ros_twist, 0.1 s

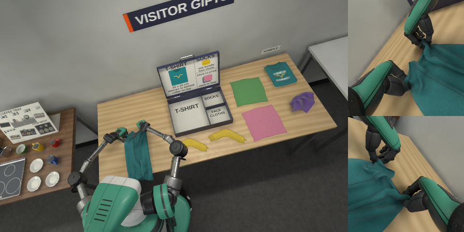R 676 -81 817, 0 1 -100, 88 48 1, 0, tips 16 37 125, 22 52 126, 5 51 126, -13 47 122, -28 49 109. L 662 63 817, 1 -1 -100, -86 51 -1, 1, tips 15 -36 125, 20 -52 126, 4 -53 127, -13 -47 122, -27 -49 109. Base. Camera -80 -421 2270, 48 4 -87, -21 -97 -16

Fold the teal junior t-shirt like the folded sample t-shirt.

right_twist: {linear: {x: -0.015, y: -0.003, z: 0.038}, angular: {x: 0.02, y: -0.04, z: 0.02}}
right_gripper: {position: 0.000}
right_thumb: {thumb_x: 0.000, thumb_y: 0.000, thumb_z: 0.000}
right_index: {index_x: 0.000, index_y: 0.000, index_z: 0.000}
right_middle: {middle_x: 0.000, middle_y: 0.000, middle_z: 0.000}
right_ring: {ring_x: 0.000, ring_y: 0.000, ring_z: 0.000}
right_little: {little_x: 0.000, little_y: 0.000, little_z: 0.000}
left_twist: {linear: {x: -0.003, y: 0.003, z: 0.031}, angular: {x: 0.00, y: 0.00, z: 0.00}}
left_gripper: {position: 0.000}
left_thumb: {thumb_x: 0.000, thumb_y: 0.000, thumb_z: 0.000}
left_index: {index_x: 0.000, index_y: 0.000, index_z: 0.000}
left_middle: {middle_x: 0.000, middle_y: 0.000, middle_z: 0.000}
left_ring: {ring_x: 0.000, ring_y: 0.000, ring_z: 0.000}
left_little: {little_x: 0.000, little_y: 0.000, little_z: 0.000}
cmd_vel: {linear: {x: 0.000, y: 0.000}, angular: {z: 0.00}}
